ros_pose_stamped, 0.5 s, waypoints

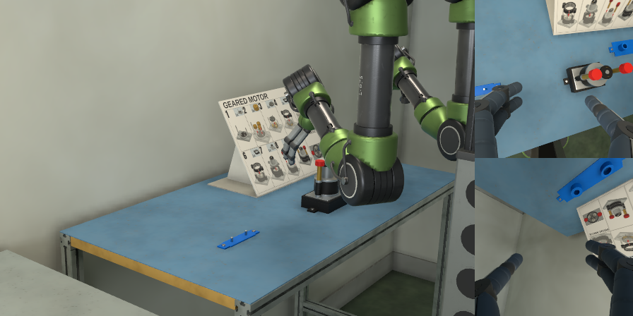R 411 -499 262, 56 -47 -68, 60 80 -7, 89, tips 0 -54 145, 12 53 147, -12 53 147. L 397 -48 192, 36 -22 -91, -27 -95 12, 89, tips 0 54 146, 12 -52 147, -12 -53 147. Base. Camera -541 1368 646, 61 -74 -27, -77 -64 1
right_pose: {position: {x: 0.4106, y: -0.4992, z: 0.2624}, orientation: {x: 0.275, y: 0.874, z: -0.155, w: 0.369}}
right_gripper: {position: 0.0895}
right_thumb: {thumb_x: 0.0000, thumb_y: -0.0537, thumb_z: 0.1455}
right_index: {index_x: 0.0115, index_y: 0.0526, index_z: 0.1467}
right_middle: {middle_x: -0.0115, middle_y: 0.0532, middle_z: 0.1469}
left_pose: {position: {x: 0.3967, y: -0.0477, z: 0.1919}, orientation: {x: 0.969, y: -0.121, z: 0.198, w: 0.088}}
left_gripper: {position: 0.0892}
left_thumb: {thumb_x: 0.0000, thumb_y: 0.0537, thumb_z: 0.1455}
left_index: {index_x: 0.0115, index_y: -0.0525, index_z: 0.1466}
left_middle: {middle_x: -0.0115, middle_y: -0.0527, middle_z: 0.1466}
base: {forward: 0.0000, left: 0.0000, turn_left: 0.000}

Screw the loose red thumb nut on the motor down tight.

right_pose: {position: {x: 0.4103, y: -0.4987, z: 0.2627}, orientation: {x: 0.275, y: 0.874, z: -0.155, w: 0.369}}
right_gripper: {position: 0.0899}
right_thumb: {thumb_x: 0.0000, thumb_y: -0.0538, thumb_z: 0.1453}
right_index: {index_x: 0.0115, index_y: 0.0526, index_z: 0.1466}
right_middle: {middle_x: -0.0115, middle_y: 0.0535, middle_z: 0.1468}
left_pose: {position: {x: 0.3797, y: 0.0299, z: 0.2000}, orientation: {x: 0.935, y: 0.019, z: 0.302, w: 0.183}}
left_thumb: {thumb_x: 0.0000, thumb_y: 0.0538, thumb_z: 0.1452}
left_index: {index_x: 0.0115, index_y: -0.0529, index_z: 0.1466}
left_middle: {middle_x: -0.0115, middle_y: -0.0526, middle_z: 0.1463}
base: {forward: 0.0000, left: 0.0001, turn_left: 0.000}
